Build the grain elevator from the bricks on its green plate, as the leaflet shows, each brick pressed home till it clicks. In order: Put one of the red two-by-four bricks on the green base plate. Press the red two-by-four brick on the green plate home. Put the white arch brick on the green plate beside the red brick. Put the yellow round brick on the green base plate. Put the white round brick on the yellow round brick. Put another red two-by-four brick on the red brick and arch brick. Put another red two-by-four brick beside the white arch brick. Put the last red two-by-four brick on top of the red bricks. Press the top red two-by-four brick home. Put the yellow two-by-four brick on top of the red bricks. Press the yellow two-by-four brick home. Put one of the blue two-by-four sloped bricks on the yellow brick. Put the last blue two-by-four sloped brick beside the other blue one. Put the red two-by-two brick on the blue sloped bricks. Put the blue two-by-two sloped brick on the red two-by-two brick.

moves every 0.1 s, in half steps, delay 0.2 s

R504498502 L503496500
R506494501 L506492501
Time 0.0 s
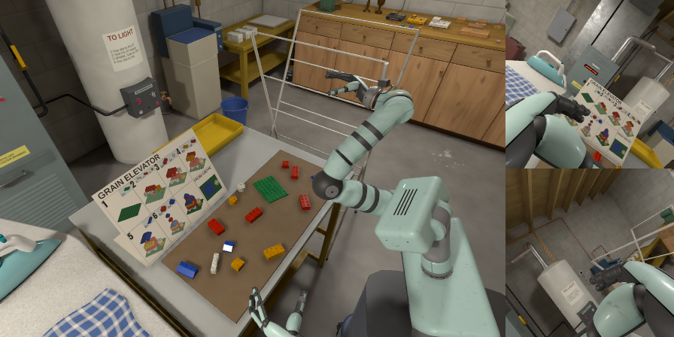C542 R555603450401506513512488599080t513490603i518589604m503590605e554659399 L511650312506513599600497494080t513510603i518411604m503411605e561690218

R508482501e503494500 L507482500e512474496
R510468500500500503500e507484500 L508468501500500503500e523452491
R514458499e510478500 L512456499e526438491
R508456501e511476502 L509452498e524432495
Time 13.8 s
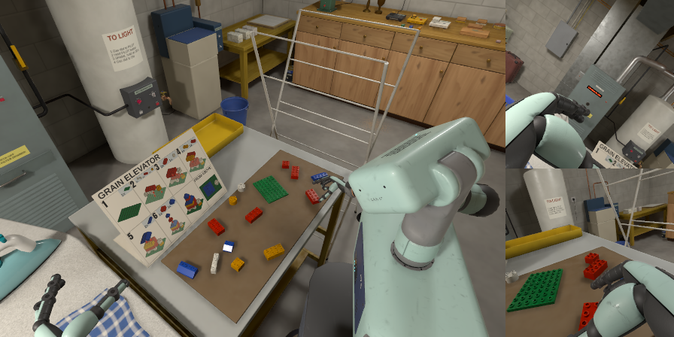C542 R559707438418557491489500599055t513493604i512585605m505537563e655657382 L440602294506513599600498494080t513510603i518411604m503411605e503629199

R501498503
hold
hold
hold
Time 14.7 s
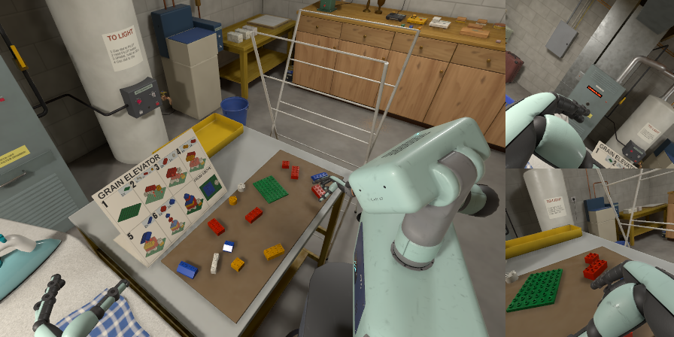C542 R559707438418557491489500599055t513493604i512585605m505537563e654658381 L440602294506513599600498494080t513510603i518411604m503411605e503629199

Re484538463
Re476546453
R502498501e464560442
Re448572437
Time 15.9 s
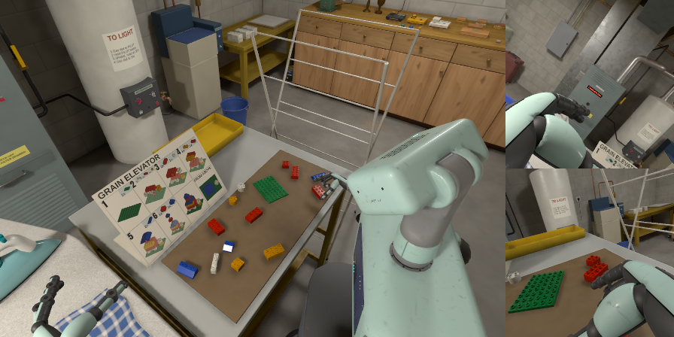C542 R560705439419557488485500599055t513493604i512585605m505537563e639684361 L440602293506513599600497494080t513510603i518411604m503411605e503629199

R545504552500474500500
R528516538500478500500
R511518519502484501500
R499514504500492500500
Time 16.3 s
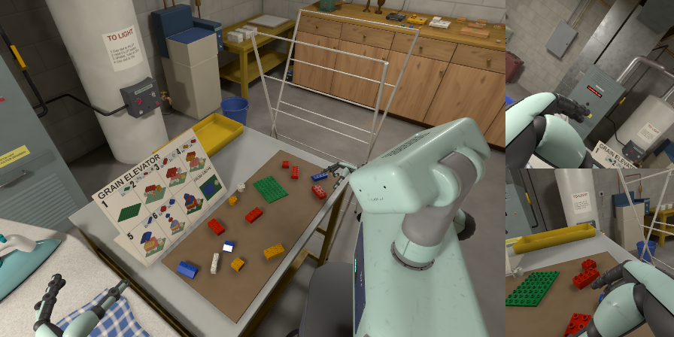C542 R572704451424558469463500593055t513493604i512585605m505537563e645677377 L441602294506513599600498494080t513510603i518411604m503411605e503629199

R498508499500496500500
hold
hold
R497504498
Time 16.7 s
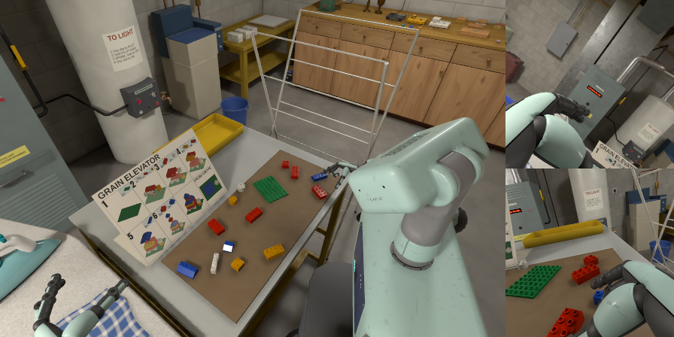C542 R573707454427557463455500589055t513493604i512585605m505537563e644679382 L440602294506513599600498494080t513510603i518411604m503411605e503629199

R493512496500502500500
R489522495
R484530492500502500500
R479532488500504500500
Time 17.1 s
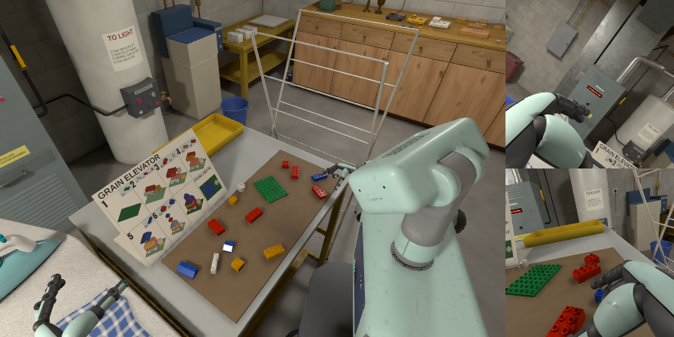C542 R572709453427557464455500589055t513493604i512585605m505537563e643680382 L440602294506513599600498494080t513510603i518411604m503411605e503629199

R479530488
R479524488498502499500
R482516491t500503500i500497500
R488510492t500505500i500495500
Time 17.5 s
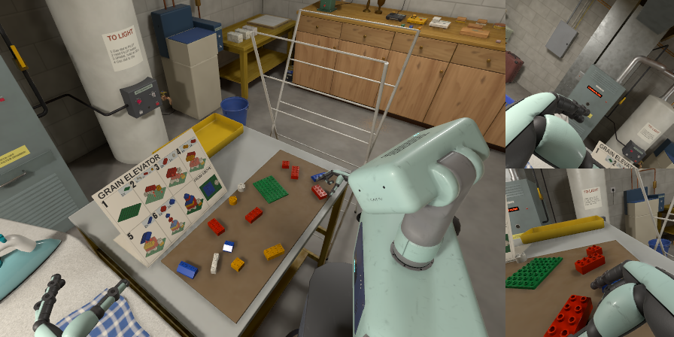C542 R568716451426557465457499590055t513493604i512585605m505537563e639684379 L440602294506513599600498494080t513510603i518411604m503411605e503629199

R495504497
R498500499t500504500i500496500
Rt500504500i500495500
Rt500505500i500495500
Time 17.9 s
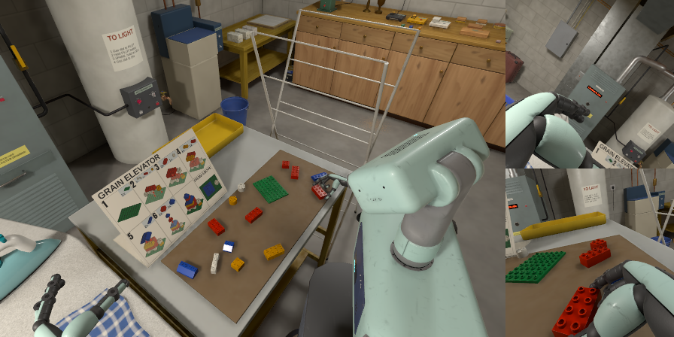C542 R565719449426557465458500591048t513498605i512580605m505537563e638686379 L440602294506513599600498494080t513510603i518411604m503411605e503629199

Ri500495500
Rt500504500i500495500
Rm500500499
R500496500t500509500i501491500m500500497
R500484500t500514500i501486500
R497470501m500500497
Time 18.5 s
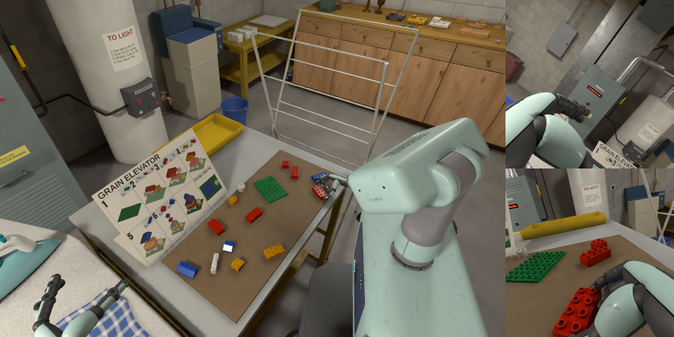C542 R565719449426557465458500591041t513502604i512575605m505537562e638686378 L440602294506513599600498494080t513510603i518411604m503411605e503629199

R478456504500498500500t501515500i501485500m500500497
R456448509502496501500
R429460513500494500500i501485499m500500497
R408480516499494502500t501516500e469516564
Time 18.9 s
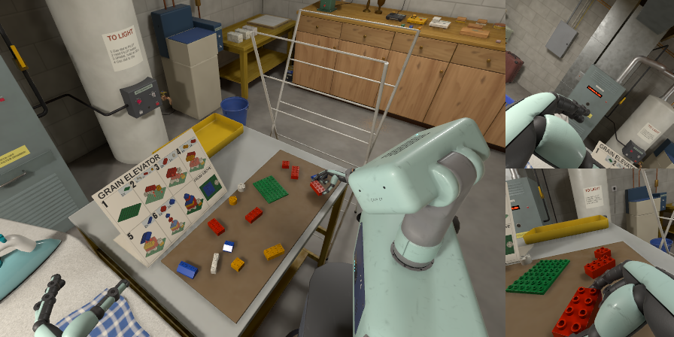C542 R562714450426558465457500590040t513503604i513574605m505537559e640684381 L440602294506513599600498494080t513510603i518411604m503411605e503629199

R401492516501494503500e456528562
R399498514500494500500m500500498e449528562
R403504512500496500500e442528558
R408508511500496500500e439526548
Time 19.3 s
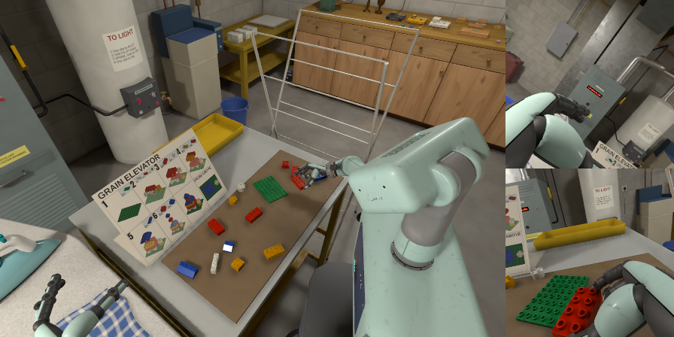C542 R540709453428557460452500588040t513502605i513573605m505537556e634686394 L440602294506513599600497494080t513510603i518411604m503411605e503629199

R426514506500496500500m500500498e445526536
R446518502502496501500e455522521
R467518499
R485512497
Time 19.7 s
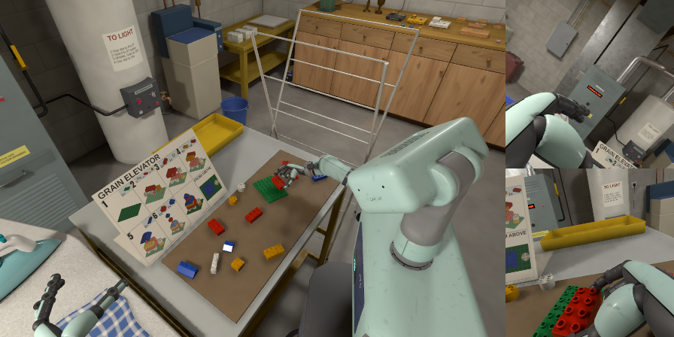C542 R522712455430557458449500586040t513502605i513573605m505537554e622692405 L440602294506513599600497494080t513510603i518411604m503411605e503629199

R497506498
hold
R503498499
hold
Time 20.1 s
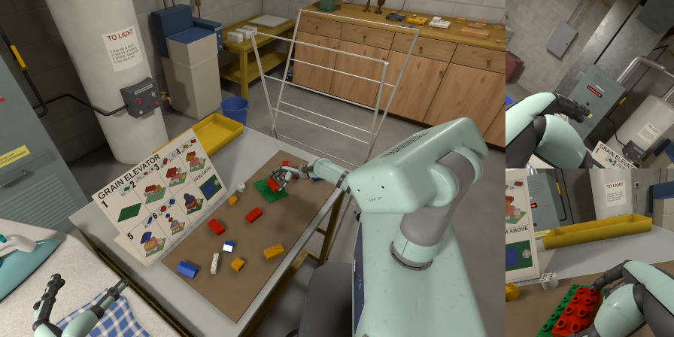C542 R518715455430557458448500586040t513502605i513573605m505537553e617694406 L440602294506513599600498494080t513510603i518411604m503411605e503629199

hold
hold
hold
R504496498
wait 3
R489500491
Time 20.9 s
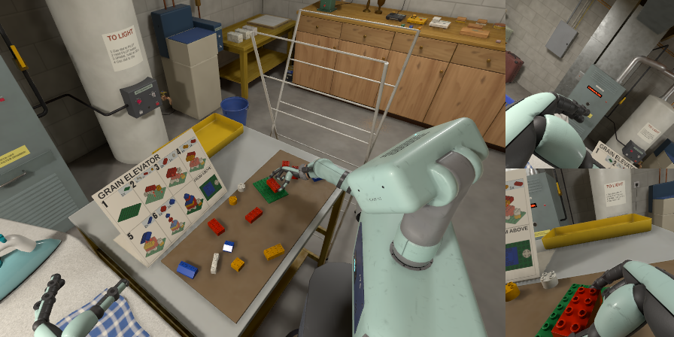C542 R518714455430557458448500586040t513502605i513573605m505537553e617694406 L440602294506513599600497494080t513510603i518411604m503411605e503629199

R480502479
R482502481
R487502487
R494504491
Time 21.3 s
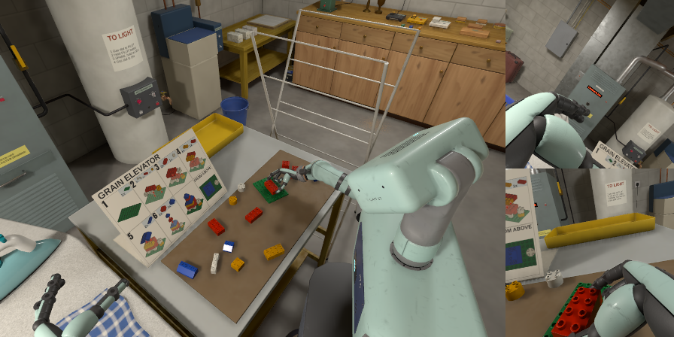C542 R515715452429557458448500586040t513502605i513573605m505537553e616695405 L440602294506513599600497494080t513510603i518411604m503411605e503629199

R499504494
R501502498
R500502500
R500502500
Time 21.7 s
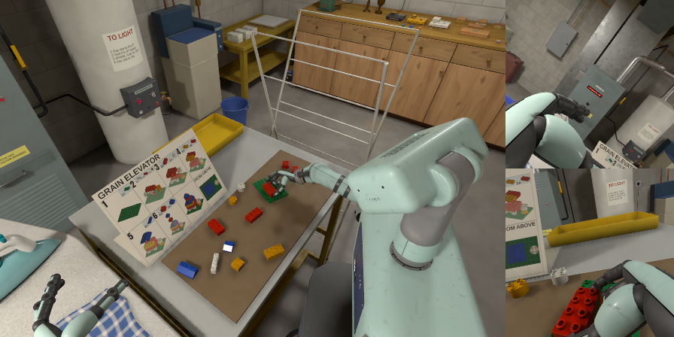C542 R514716450429557458448500586040t513502605i513573605m505537553e615697404 L440602294506513599600497494080t513510603i518411604m503411605e503629199

R503502499
R503504499
R503506499
hold
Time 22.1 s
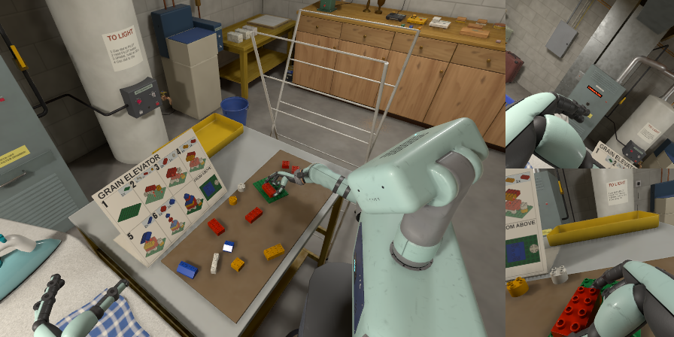C542 R514717450429557458448500586040t514503605i513573605m505537553e615697404 L440602294506513599600497494080t513510603i518411604m503411605e503629199

hold
hold
R502504501t499526497i501475497m500501500
R502508501t500539492i502462491
R501516498t500543490i503459489
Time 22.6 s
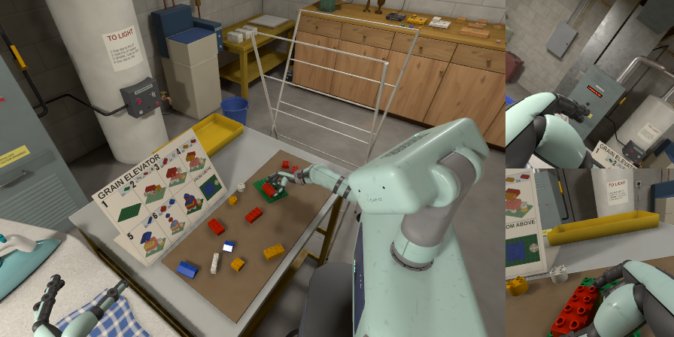C542 R514718450429557458448500586040t515503605i514574605m505537553e615697404 L440602294506513599600497494080t513510603i518411604m503411605e503629199

R501524498i504459488
R502530501t500542489
R502530501499500497500
R503532502t499542489
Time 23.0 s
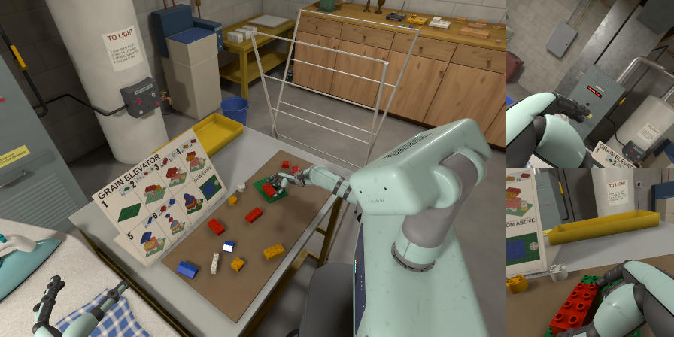C542 R514719450429556458448498585038t517504605i511573605m505538553e614697404 L441602293506513599600498494080t513510603i518411604m503411605e503629199

R502532504
R502530504
Rt497532495i502467494
R501524503t498511500i500488500
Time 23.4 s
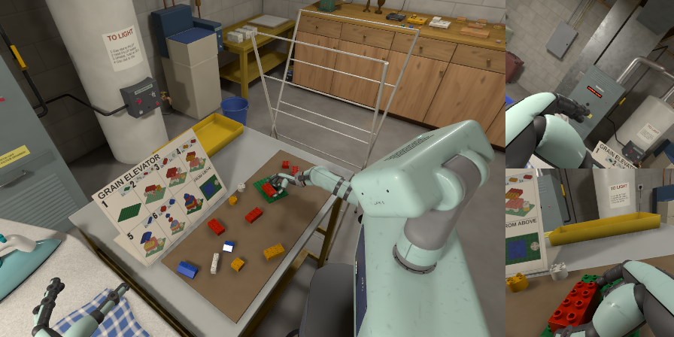C542 R514720450429556458447497585038t521505605i513574605m505538553e614697404 L441602293506513599600498494080t513510603i518411604m503411605e503629199

R497518501t499500500i499500500
R497510501t498499500i498501500
R497502501t498499500i497502500e496504495
R498492499t498498500i499503500
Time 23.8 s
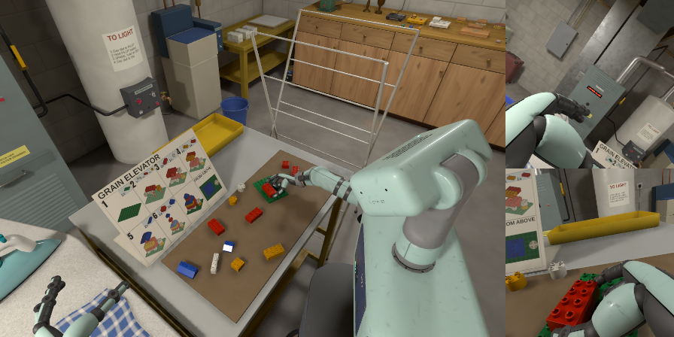C542 R514720450429556458448498585040t523504604i516575605m505538553e614697403 L441602293506513599600498494080t513510603i518411604m503411605e503629199

R498482499t497494500i498507500m500500501
R500482500t494492500i497509500m500499504
Rt494495500i498505500m500500505
Rt495499500i499500500m500500505
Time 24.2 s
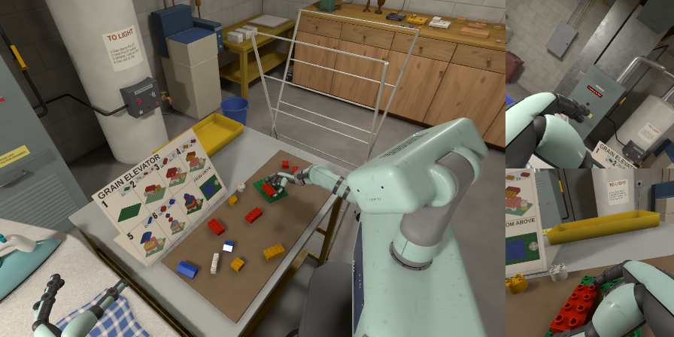C542 R513718450430557458448499585047t520499604i514580605m505538554e614697403 L440602294506513599600497494080t513510603i518411604m503411605e503629199

Rt497501500m500500505
Rt498501500m500499504
R502488501m500499503
R502478501
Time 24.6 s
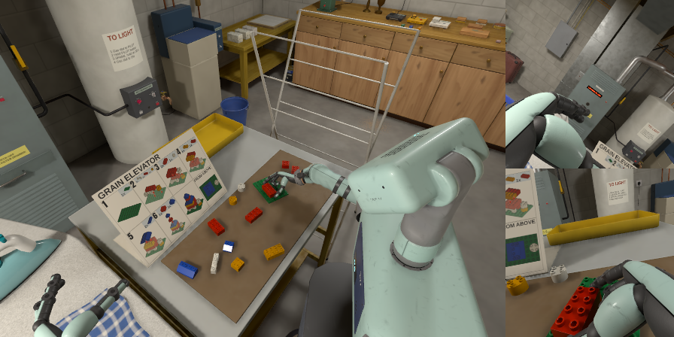C542 R514718450430557458448500585050t514496605i513582605m505537560e614697404 L440602294506513599600498494080t513510603i518411604m503411605e503629199

R503474499
R504472498
R508476488
R514484478
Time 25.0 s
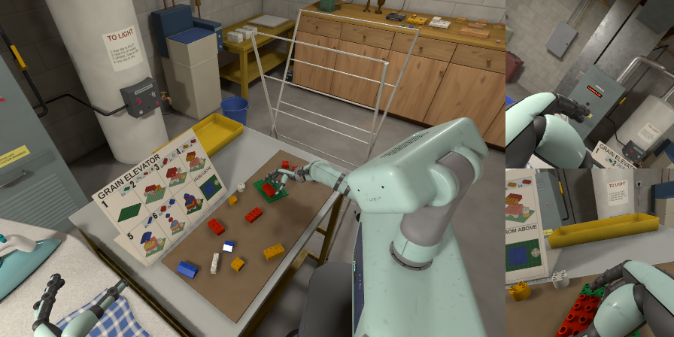C542 R514714450430557457448500585049t513497604i513582605m505536562e615696405 L440602294506513599600497494080t513510603i518411604m503411605e503629199

R522490467
R525496459
R519502467
R512508482
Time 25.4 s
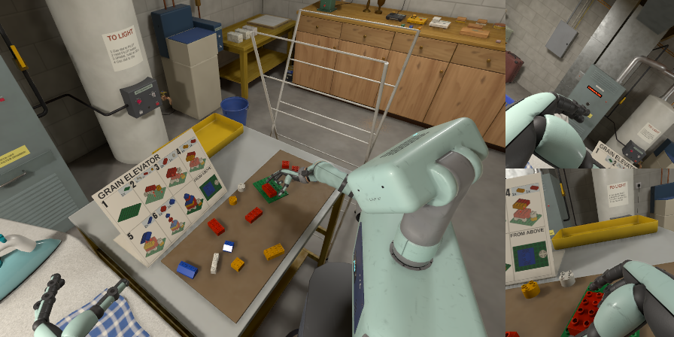C542 R517711445430557458448500586049t513497604i513582605m505536562e619695402 L440602294506513599600497494080t513510603i518411604m503411605e503629199

R506514492
R503522499
R502526501e492510487
R503528499
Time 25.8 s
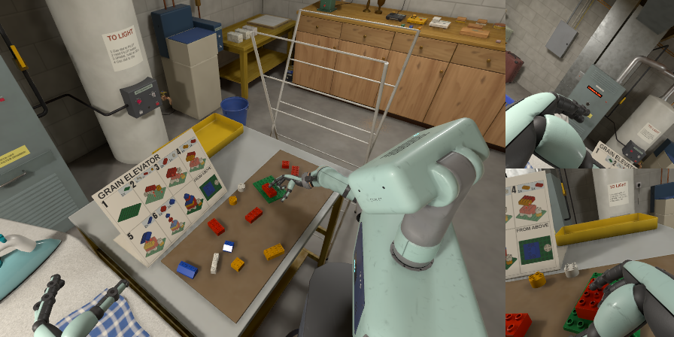C542 R519714441430557458448500586049t513497604i513582605m505536562e622695397 L440602294506513599600497494080t513510603i518411604m503411605e503629199

R501534498i498499500
R499538502i495497500
R496532502i491494501
R493526503i487492501
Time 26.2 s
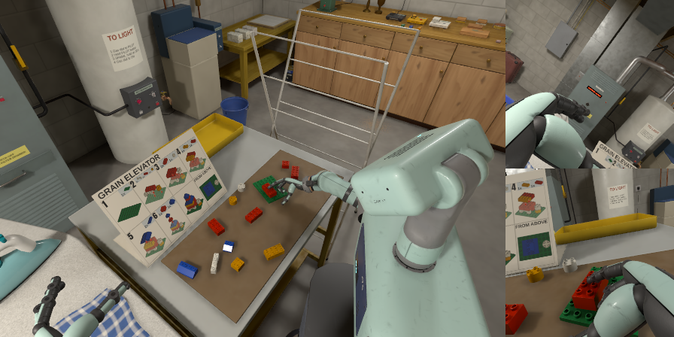C542 R520717441428556459449496586052t513497604i523587605m505536562e621697395 L441601293506513599600498494080t513510603i518411604m503411605e503629199

R492524504i485490501
R492522504i483489501
R493508503i482488501
R493492503i482487501
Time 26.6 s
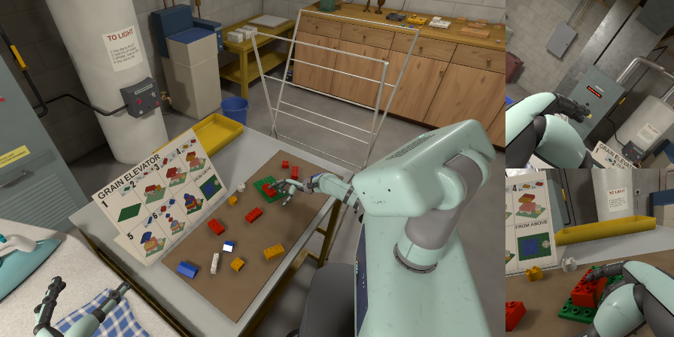C542 R520718441427556460449494586052t513497604i525587604m505536562e621697393 L441601293506513599600498494080t513510603i518411604m503411605e503629199

R495480504i484485501
R501476503i487486501
R504484501i490488500
R506492499i494492500
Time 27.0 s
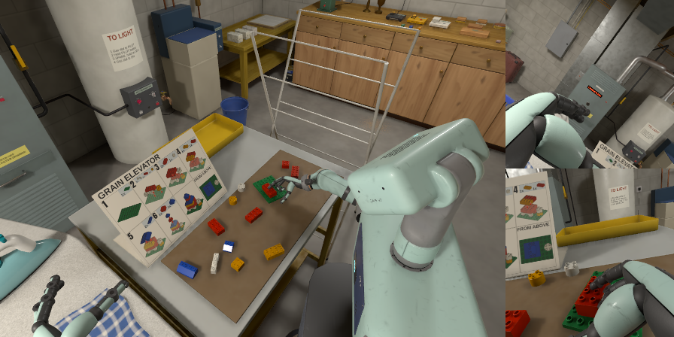C542 R519714441429557459448497585049t513497604i511580605m505536562e621696396 L440602294506513599600497494080t513510603i518411604m503411605e503629199

Ri494497499
Ri494500499
R500502500i494502498
R502522501i494503498
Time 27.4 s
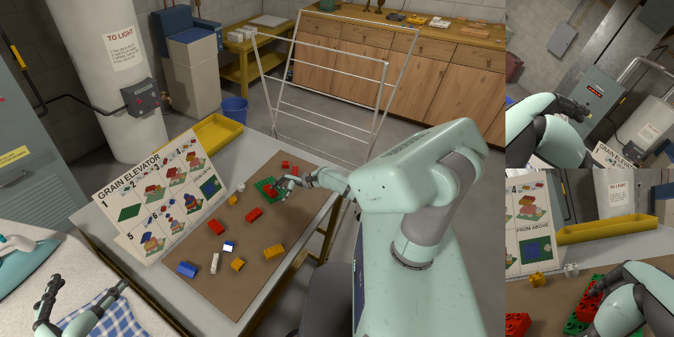C542 R520713441430557458448499585046t513496604i510573606m505536562e622695397 L440602294506513599600498494080t513510603i518411604m503411605e503629199

R502540501i495504498
R503550499i495506498e487514484
R499554502i493506498
R492550504i491504498
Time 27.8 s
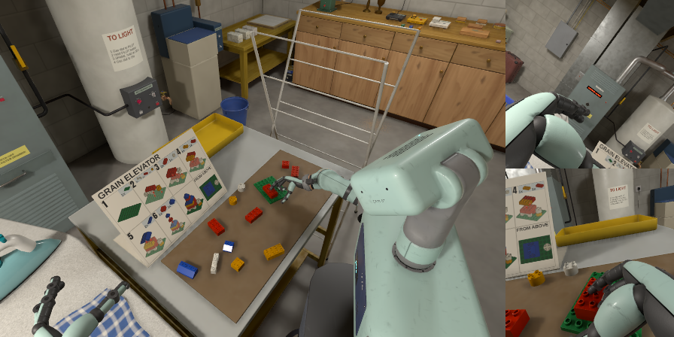C542 R520715441428556459448496586047t513496604i514576606m505536562e622695396 L441601293506513599600498494080t513510603i518411604m503411605e503629199

Ri486501499
R488536507i482498499
R489532505i479498499
R488514504i477498498
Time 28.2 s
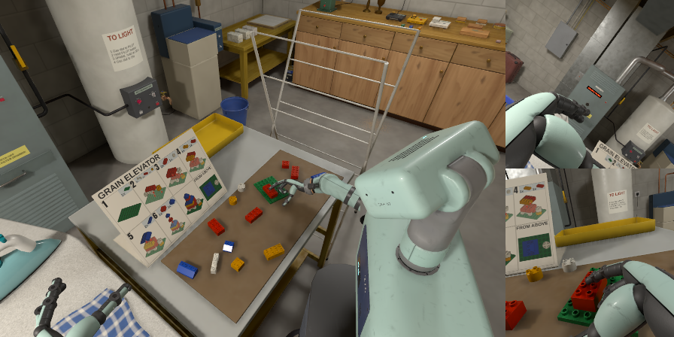C542 R521718441426555461449493586050t513497604i524583605m505536562e621697393 L442601292506513599600498494080t513510603i518411604m503411605e503629199

R486494503i475497497
R488478504i476497497
R495474504i481498496
R502484504
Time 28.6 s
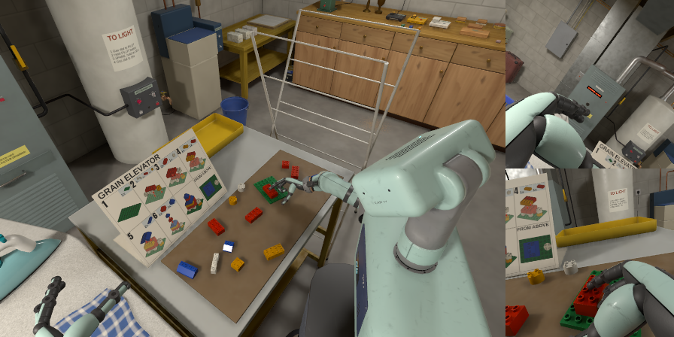C542 R520715441428556460448495586048t513497604i513580606m505536562e621697394 L441602293506513599600498494080t513510603i518411604m503411605e503629199

Ri497501499
R504494498i502501500
Ri503500500
hold
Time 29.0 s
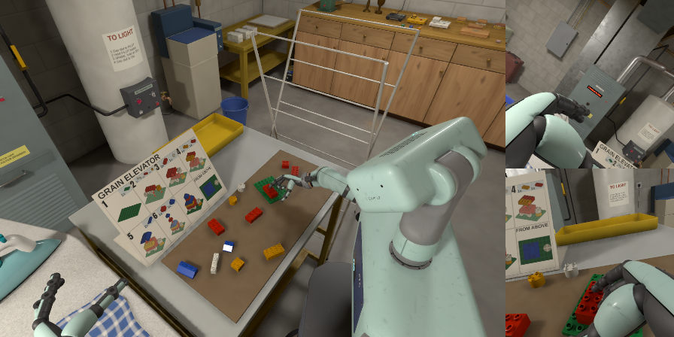C542 R519713441430557458448499585049t513497604i509581605m505536562e622695397 L440602294506513599600498494080t513510603i518411604m503411605e503629199

hold
Ri501501500
R501498503
hold
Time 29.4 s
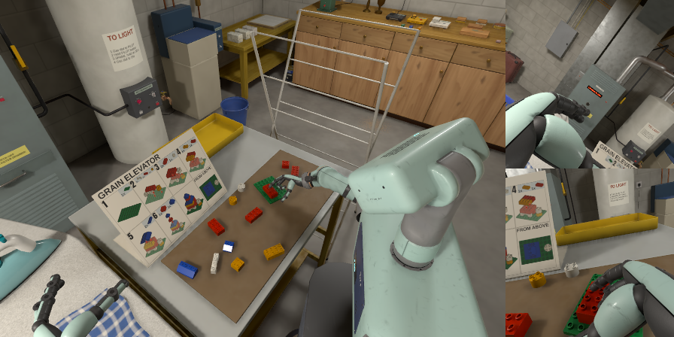C542 R519713441430557458448500585049t513497604i512581605m505536562e622695397 L440602294506513599600497494080t513510603i518411604m503411605e503629199

R501498498
hold
hold
R502486501
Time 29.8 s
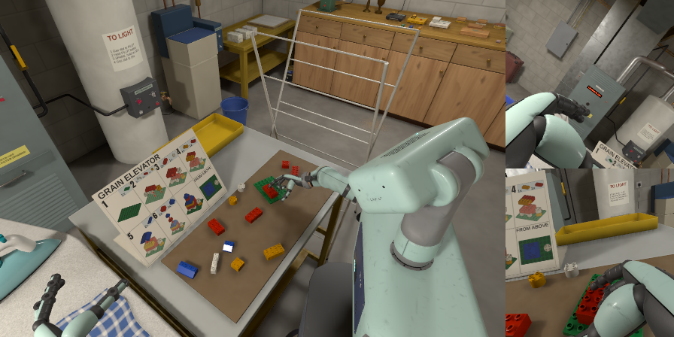C542 R519713441430557457448500585050t513497604i512582605m505536562e622695398 L440602294506513599600498494080t513510603i518411604m503411605e503629199

R500472500
R492452494500504500500e494502506
R478436490500510500500t499498500i500502500e479512506
R457432478501512498500t499497500i500503500e460524507
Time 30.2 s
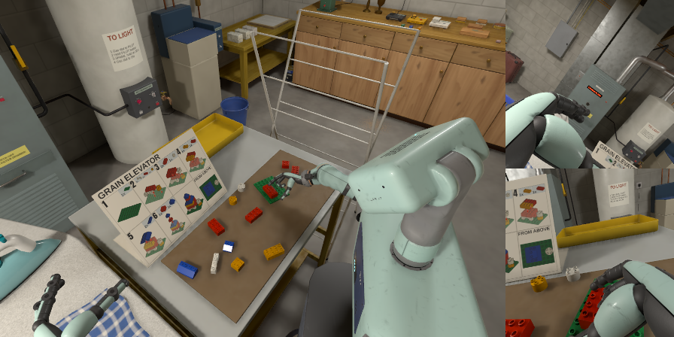C542 R519709441430557458448500586050t513497604i512582605m505536562e622694399 L440602294506513599600497494080t513510603i518411604m503411605e503629199

R441438466501514498500
R431448456501518498500t500499500
R426458448501518498500
R427468440500518500500
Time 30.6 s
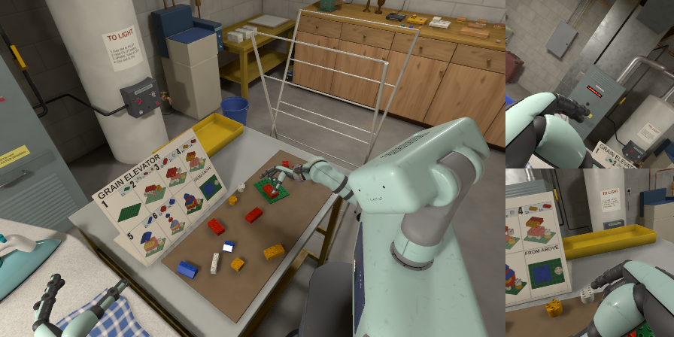C542 R508696435427559466458500591054t512494604i512585605m505536562e613699400 L440602294506513599600497494080t513510603i518411604m503411605e503629199

R432478433500518500500e404534460
R436488426501516498500e423520478
R442494421501516498500e438508492
R449500418499516497500e446504495
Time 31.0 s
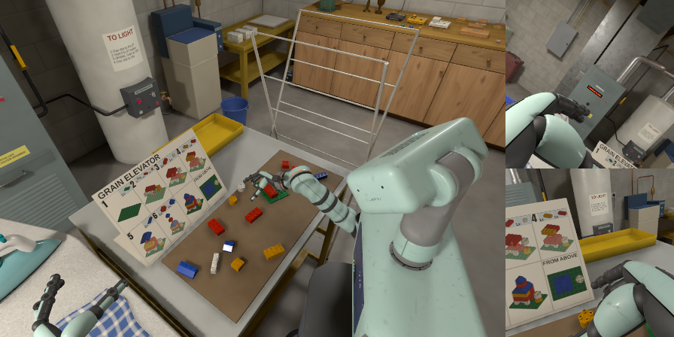C542 R491690422423559477471500596054t512494604i512585605m505536562e592708394 L440602294506513599600497494080t513510603i518411604m503411605e503629199

R457508413499516497500e448502492
R464516409500516500500e455502489
R474522406500516500500e457502486
R484528408499516497500e463502468
